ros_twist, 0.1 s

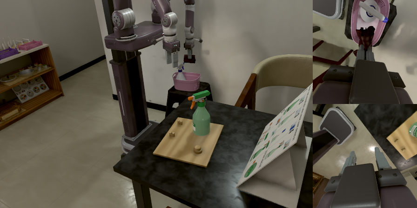R 378 -216 1003, -1 0 -100, 87 -50 0, 56. L 117 474 771, -1 0 -100, -19 98 0, 8. Base. Camera 1062 -1290 1488, -53 69 -49, 82 56 -10

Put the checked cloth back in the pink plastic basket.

right_twist: {linear: {x: 0.001, y: 0.005, z: 0.001}, angular: {x: 0.00, y: 0.00, z: 0.00}}
right_gripper: {position: 0.056}
left_twist: {linear: {x: 0.002, y: 0.004, z: -0.238}, angular: {x: 0.00, y: 0.00, z: 0.00}}
left_gripper: {position: 0.006}
cmd_vel: {linear: {x: 0.000, y: 0.000}, angular: {z: 0.00}}
